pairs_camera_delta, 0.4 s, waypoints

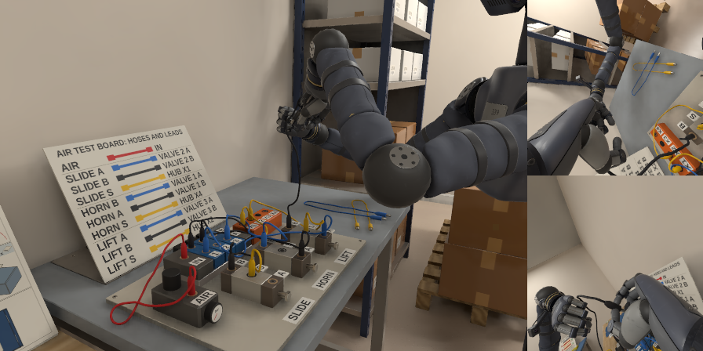R 83 -153 1030, 1 19 -98, -90 -43 -9, 0, tips 16 35 106, 19 55 107, 7 45 62, -10 43 56, -22 42 51. L 93 -107 918, -51 73 45, -53 15 -84, 12, tips 17 -28 107, 17 -66 108, 6 -43 74, -10 -40 66, -21 -39 59. Base. Camera 1251, 0 -97 -25

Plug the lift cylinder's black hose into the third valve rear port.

R: thumb thumb_x=+5 thumb_y=+18 thumb_z=-10 index index_x=+5 index_y=-19 index_z=-14 middle middle_x=+0 middle_y=+0 middle_z=+0 ring ring_x=+0 ring_y=+0 ring_z=+0 little little_x=+0 little_y=+0 little_z=+0 | L: position x=-5 y=-16 z=+9 rotation rx=+0.0 ry=+13.5 rz=+10.3 thumb thumb_x=+0 thumb_y=+0 thumb_z=+0 index index_x=+0 index_y=+0 index_z=+0 middle middle_x=+0 middle_y=+0 middle_z=+0 ring ring_x=+0 ring_y=+0 ring_z=+0 little little_x=+0 little_y=+0 little_z=+0 | base forward=+0 left=+0 turn_left=+0.0
